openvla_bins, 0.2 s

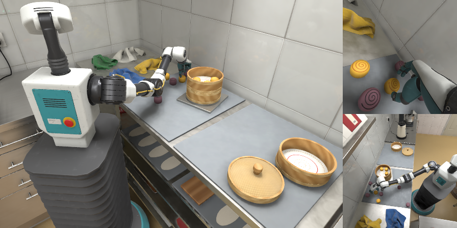R 75 -278 1578, 2 76 64, 35 -61 71, 53, tips 15 13 124, 24 81 125, 7 81 125, -10 40 66, -21 39 59. Base. Camera 759, 1 -82 -58

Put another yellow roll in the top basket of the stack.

128 136 133 128 128 128 156 128 125 128 128 130 128 128 130 129 128 128 128 128 128 128 128 128 128
